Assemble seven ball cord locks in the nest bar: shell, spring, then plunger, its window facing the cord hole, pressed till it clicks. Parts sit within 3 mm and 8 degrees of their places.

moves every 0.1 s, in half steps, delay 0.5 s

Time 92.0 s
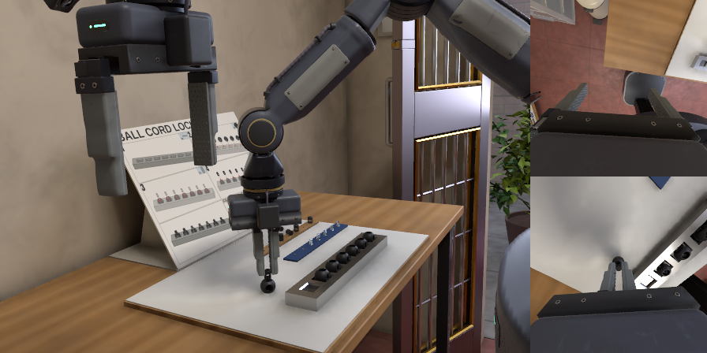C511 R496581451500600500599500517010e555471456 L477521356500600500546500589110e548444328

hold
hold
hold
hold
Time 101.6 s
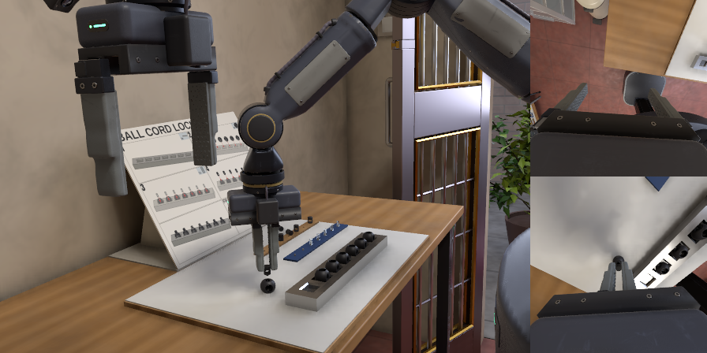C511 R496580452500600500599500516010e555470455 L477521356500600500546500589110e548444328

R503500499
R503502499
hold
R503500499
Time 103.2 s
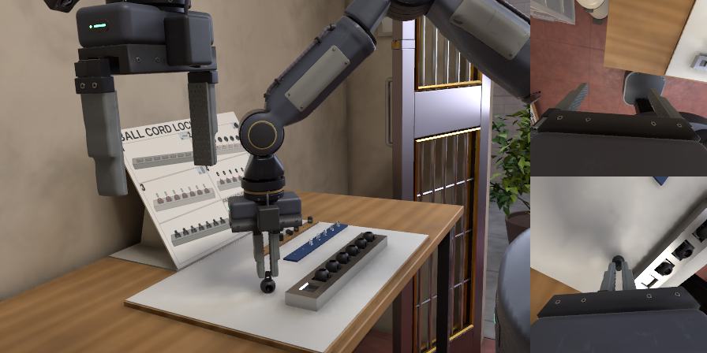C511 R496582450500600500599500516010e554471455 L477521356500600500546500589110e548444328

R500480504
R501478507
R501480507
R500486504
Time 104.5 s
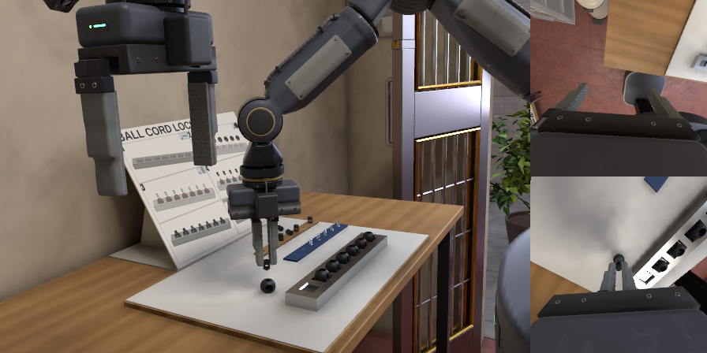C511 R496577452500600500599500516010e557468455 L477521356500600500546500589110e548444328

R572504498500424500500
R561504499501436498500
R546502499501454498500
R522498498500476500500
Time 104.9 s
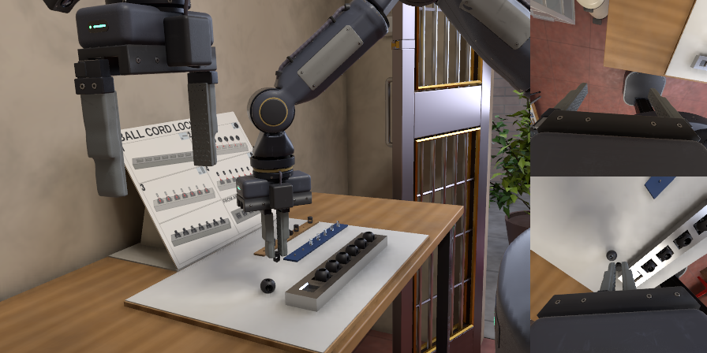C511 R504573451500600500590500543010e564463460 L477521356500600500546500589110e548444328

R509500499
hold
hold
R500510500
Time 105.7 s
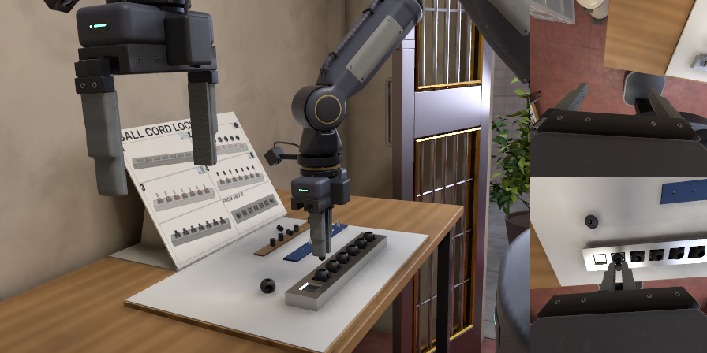C511 R518574451500600500553500585010e571459465 L477521356500600500546500589110e548444328

R502512501
R502512501
R502514501
R502514501
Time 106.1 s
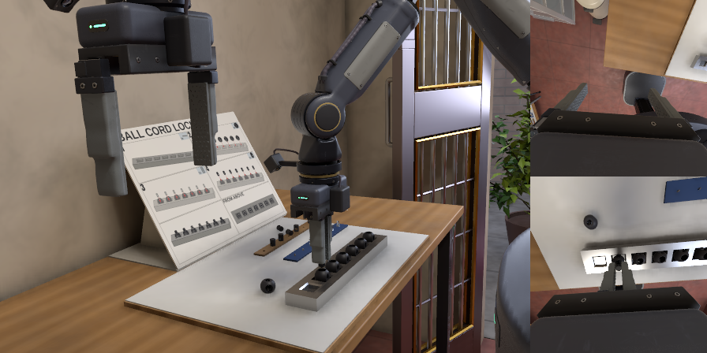C511 R518578450500600500553500585010e569461465 L477521356500600500546500589110e548444328

R502516501
hold
hold
R504506500
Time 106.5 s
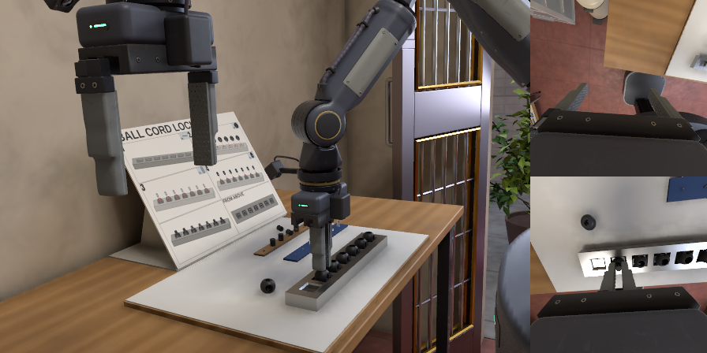C511 R518580450500600500553500585010e567462465 L477521356500600500546500589110e548444328

R504500500498500499513
R504498500
hold
hold
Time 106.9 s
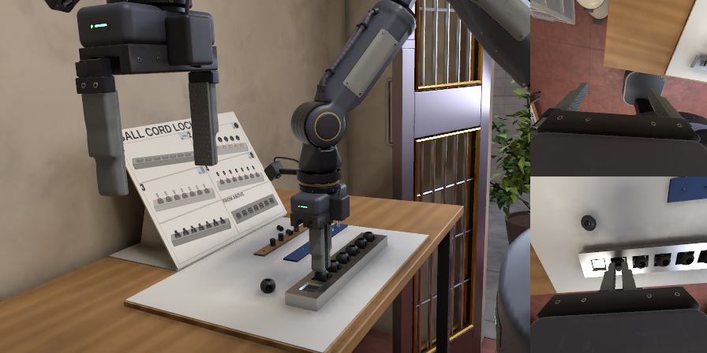C511 R518580450500600500553500585010e567462465 L477521356500600500546500589110e548444328

hold
hold
hold
hold
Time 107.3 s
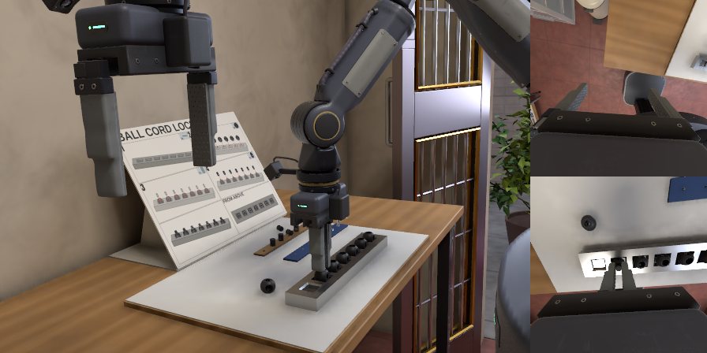C511 R518580450500600499553501585010e567462465 L477521356500600500546500589110e548444328

R502478501
R502464505
R503472525
R502492553500500500496
R503498588
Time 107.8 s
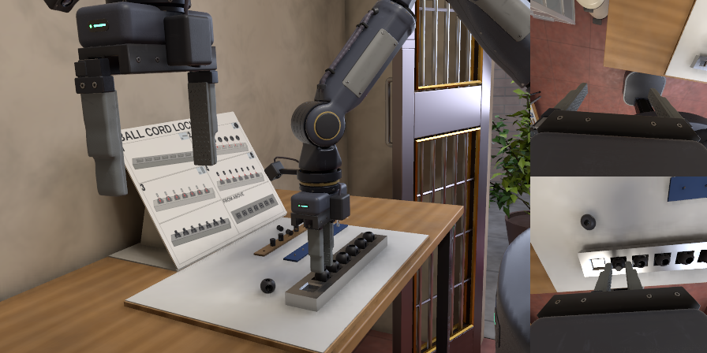C511 R518580450500600499553501585023e567462465 L477521356500600500546500589110e548444328

R502496611
R502494624
R504498627
R502502624e516528554
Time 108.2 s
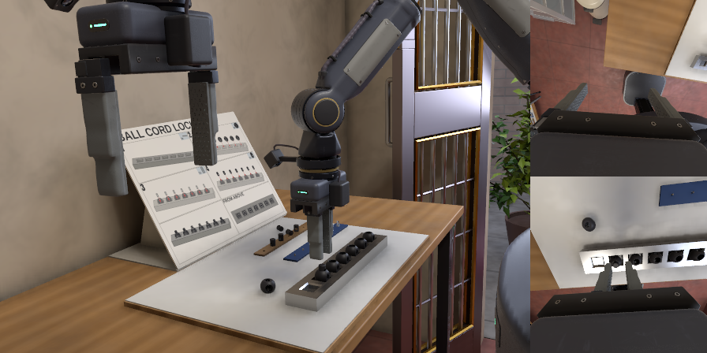C511 R518575456500600499553501585023e571460468 L477521356500600500546500589110e548444328

R502510620e511534552
R502522598e501536544
R504534573e493536532
R502524538e491524516
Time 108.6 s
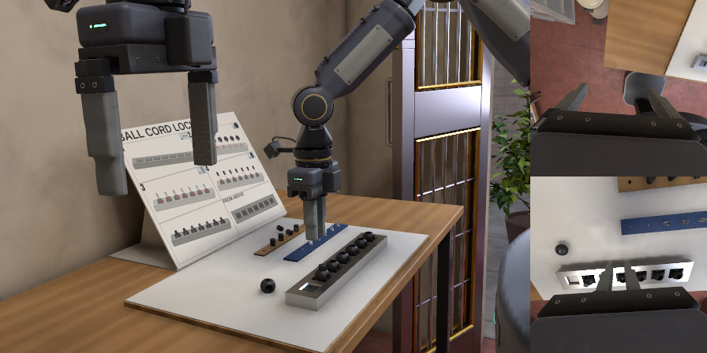C511 R518575480500600499553501585019e576463479 L477521356500600500546500589110e548444328

R502510512e496510505
R501498498502500501500e498500499
Re498500499
hold
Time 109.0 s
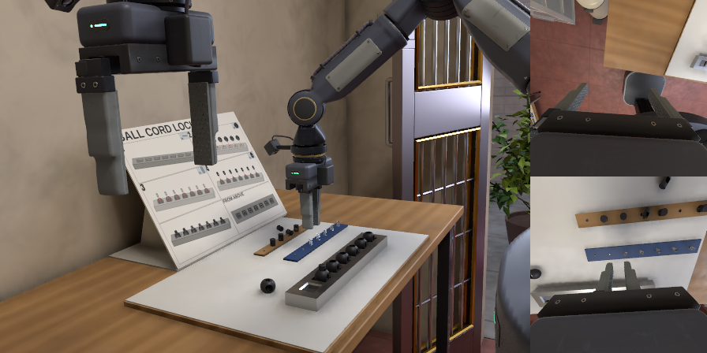C511 R518579501500600499553501585019e577470488 L477521357500600500546500589110e548444328

hold
R501510498
R501522498
R500526500
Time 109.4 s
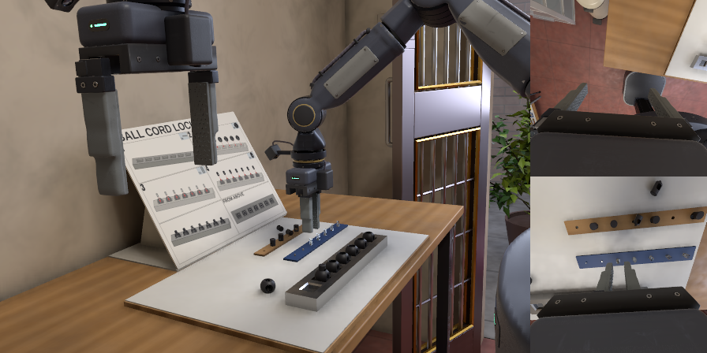C511 R519580503500600500553500585019e577471489 L477521356500600500546500589110e548444328

R502520501
R503512499
R503506499
hold
hold
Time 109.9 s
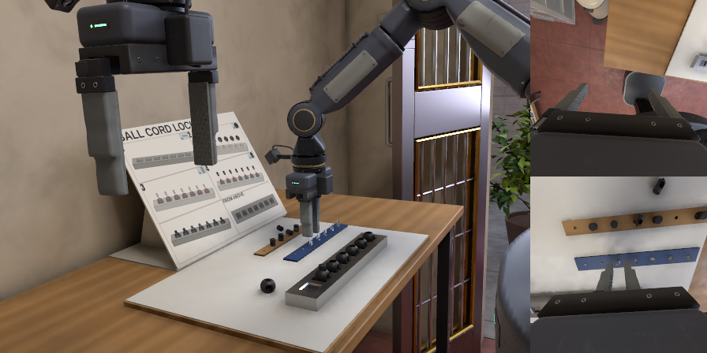C511 R518584503500600500553500585019e575473489 L477521356500600500546500589110e548444328

R503498499500500500488
hold
hold
hold
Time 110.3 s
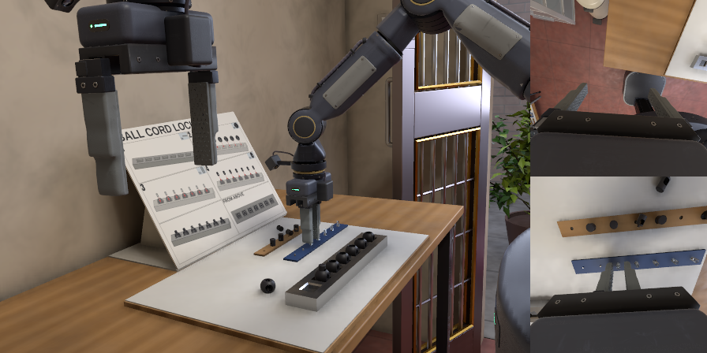C511 R518586503500600500553500585019e575474490 L477521356500600500546500589110e548444328

hold
R500500500502500501497
hold
R500500500500500500500
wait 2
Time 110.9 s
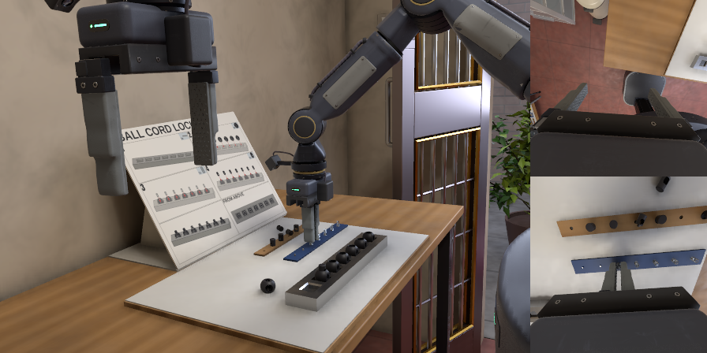C511 R519586503500600500553500585007e575474490 L477521356500600500546500589110e548444328

R503472499
R500448496500502500500
R491446475497512497500
R478468448495524491500
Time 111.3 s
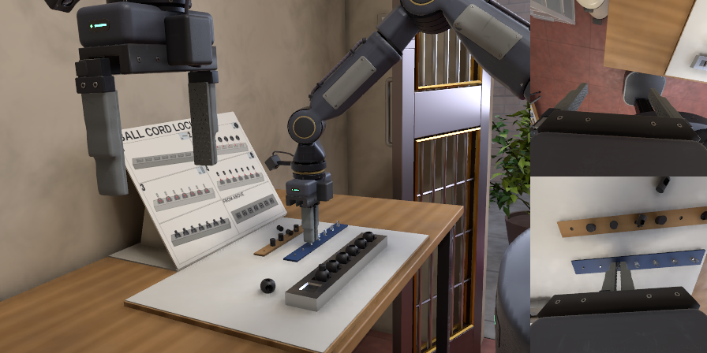C511 R518586503500600500553500585007e574474489 L477521356500600500546500589110e548444328

R464486416490540487500
R452496391485550485500
R448500379481556483500
R446498374480558485500
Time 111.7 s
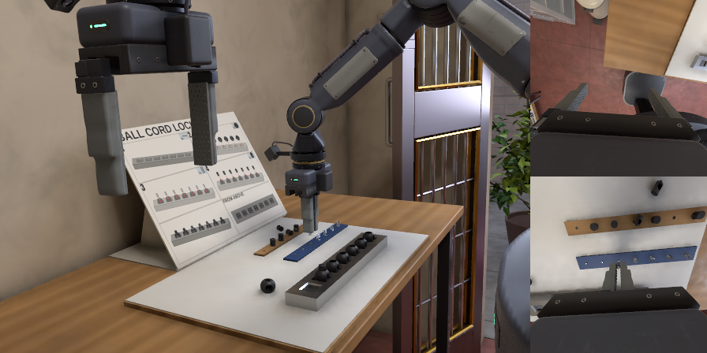C511 R518578501501600499556500583007e576470487 L477521357500600500546500589110e548444328

R447498376479558489500e457526473
R450500382478556491500
R460506403481546494500
R471510429486534496500
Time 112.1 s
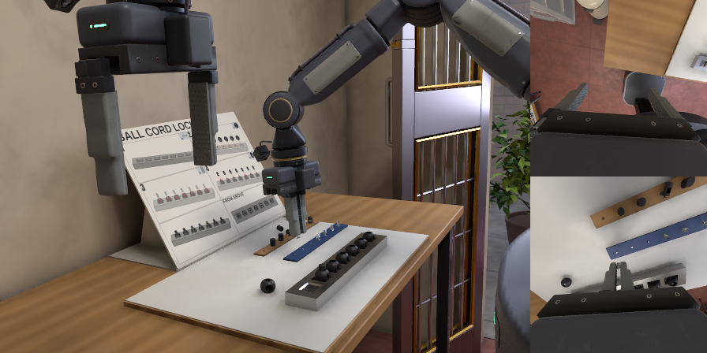C511 R508577480509599488580500560007e566473479 L477521356500600500546500589110e548444328

R484514465494518500500
R496516488497506501500
hold
R504504502
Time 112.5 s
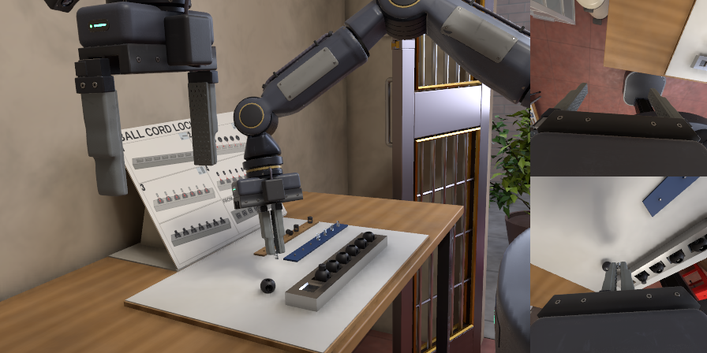C511 R498577456509595470597499526007e558477473 L477521356500600500546500589110e548444328

hold
hold
R502498501
hold
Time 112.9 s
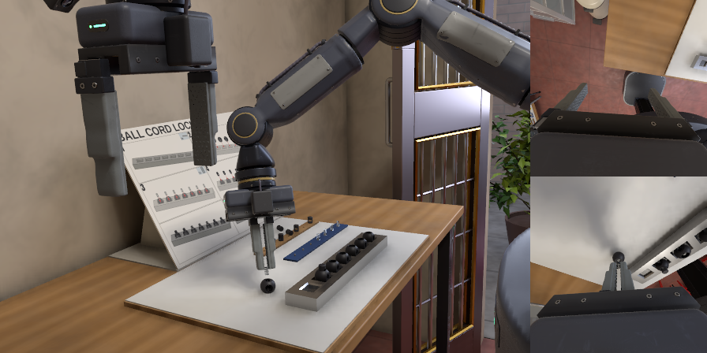C511 R496580452507594467598499517007e556479473 L477521356500600500546500589110e548444328

hold
R502502501
R502506501
R502506501
R503504499
R503502499
hold
R503502499
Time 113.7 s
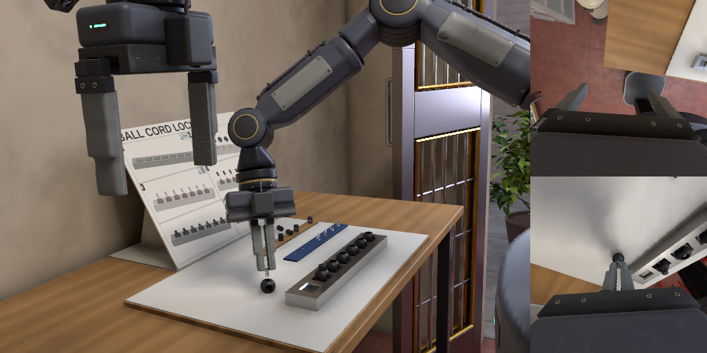C511 R496581452506594467598500518007e556480473 L477521356500600500546500589110e548444328

hold
hold
R503504499
hold
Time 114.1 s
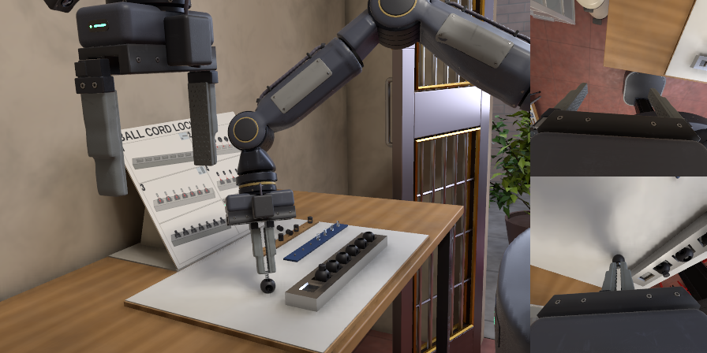C511 R496582452506594467598500518007e555480473 L477521356500600500546500589110e548444328

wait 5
R503502499
R503498499499500502500
hold
hold
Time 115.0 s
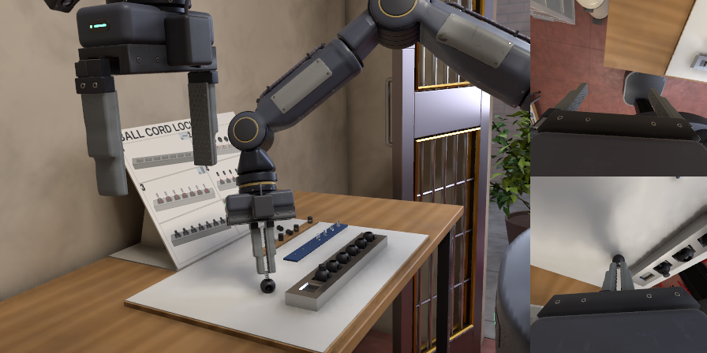C511 R496582452506594467598500518007e555480473 L477521356500600500546500589110e548444328

hold
R502500501
R502502501
hold
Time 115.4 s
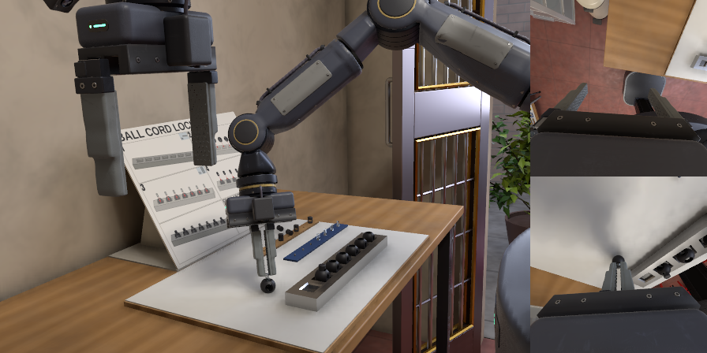C511 R496583452506594466598500518007e555480473 L477521356500600500546500589110e548444328

R503502499
R503504499
hold
R503504499
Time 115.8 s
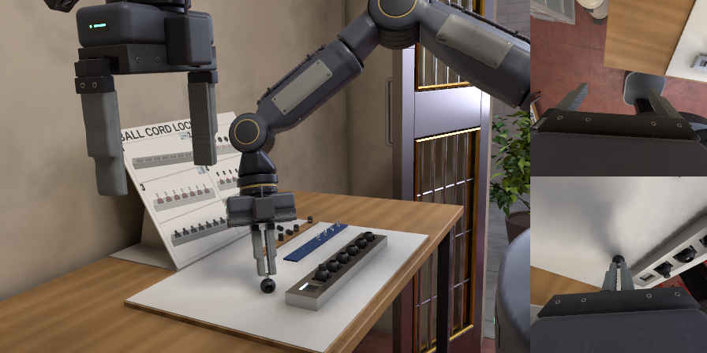C511 R496583452506594466598500518007e555480473 L477521356500600500546500589110e548444328

hold
hold
R503502499
R502498501
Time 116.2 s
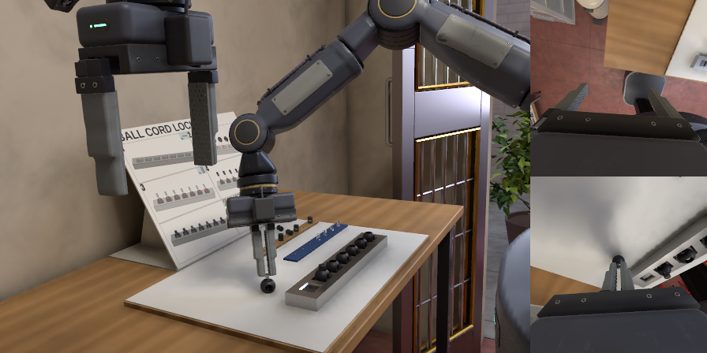C511 R496583452506594466598500518007e555480473 L477521356500600500546500589110e548444328

R502496501
hold
hold
hold
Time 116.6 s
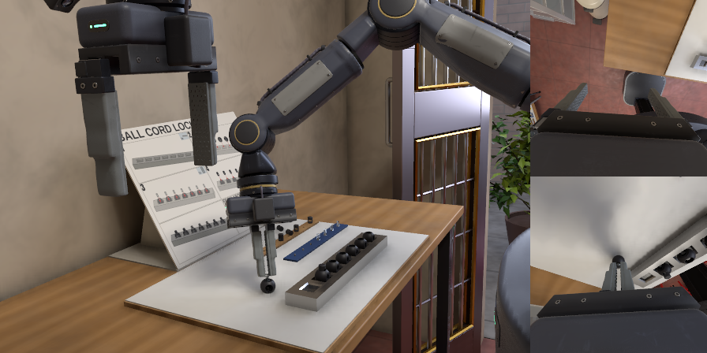C511 R496583451506594466598500518007e555480473 L477521356500600500546500589110e548444328

hold
hold
R502496501
R501492503
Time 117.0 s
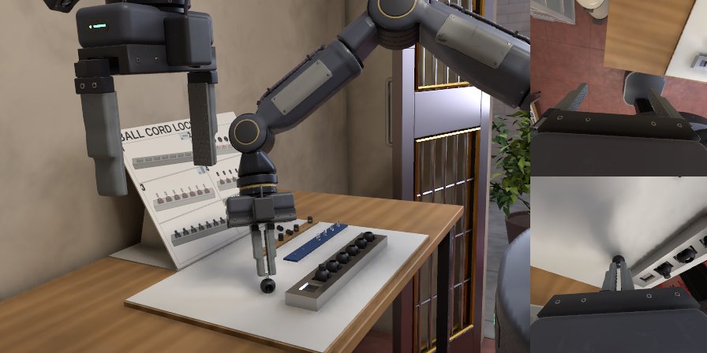C511 R496583452506594466598500518007e555480473 L477521356500600500546500589110e548444328

R501486503508500501500
R501482503516500502500
R502476501526498504500
R503476503534500506500
R502476501538500507500
